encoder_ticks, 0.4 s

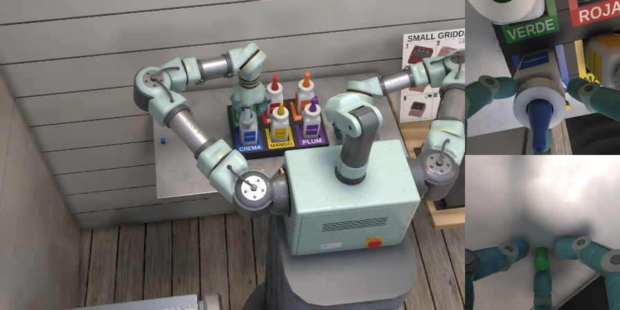R joints 93 34 -112 123 -127 84 151, 404 -132 17, 5 1 -100, -11 99 1, 29, tips 0 -23 146, 19 11 146, -19 12 147. L joints 108 41 -104 117 -109 99 -29, 432 176 154, 0 0 -100, 29 -96 0, 52, tips 0 34 146, 30 -17 147, -29 -17 146. Torso joints 395. Base. Camera -661 318 1497, 58 -5 -81, -11 -99 -2
3112,2434,770,3452,607,3004,3762,29,0,-23,146,19,11,146,-19,12,147,3275,2513,869,3383,806,3173,1714,52,0,34,146,30,-17,147,-29,-17,146,395,0,0,2048

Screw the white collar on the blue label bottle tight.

3112,2434,770,3452,606,3004,3762,30,0,-23,146,20,12,146,-20,12,146,3218,2522,945,3384,752,3243,2401,55,0,35,147,31,-18,147,-30,-18,147,395,0,0,2048
